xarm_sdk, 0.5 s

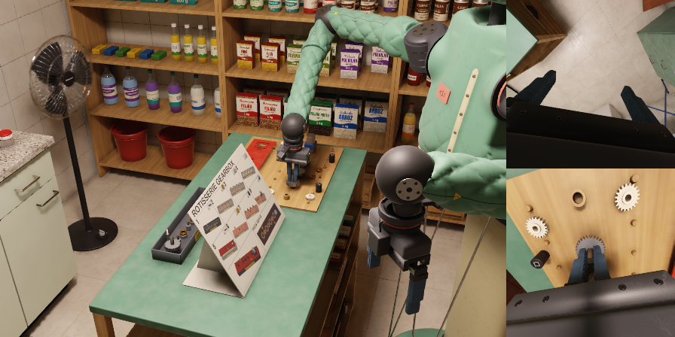R 436 -455 52, 0 0 -100, 78 -62 0, 11. L 694 581 486, 0 0 -100, 0 100 0, 110. Base. Camera 1138 1199 1135, -27 -82 -50, -94 33 -3
right.set_servo_cartesian([435.9, -455.0, 51.9, 179.9, 0.3, 51.7])
right.set_gripper_position(87)
left.set_servo_cartesian([694.1, 580.5, 486.3, -180.0, -0.1, -180.0])
left.set_gripper_position(850)
base.move(0.0, 0.0, 0.0)

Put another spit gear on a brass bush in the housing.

right.set_servo_cartesian([443.1, -458.0, 85.5, 179.9, 0.2, 51.7])
right.set_gripper_position(1)
left.set_servo_cartesian([694.3, 580.2, 486.3, -180.0, -0.2, -180.0])
